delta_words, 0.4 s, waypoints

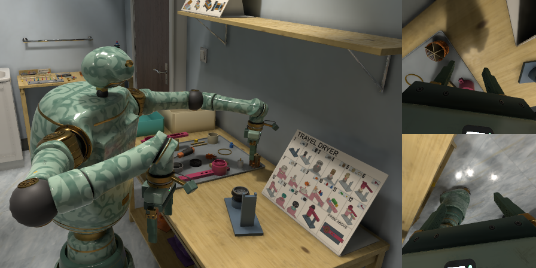R -85 575 790, 0 100 0, -23 0 -97, 110. L 251 685 1466, 0 100 -1, -26 -1 -97, 65. Base. Camera 792, 1 38 93, 100 -3 0

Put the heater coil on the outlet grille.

R right 0 L right 26 down 20 away 87 cw 1 B500500500
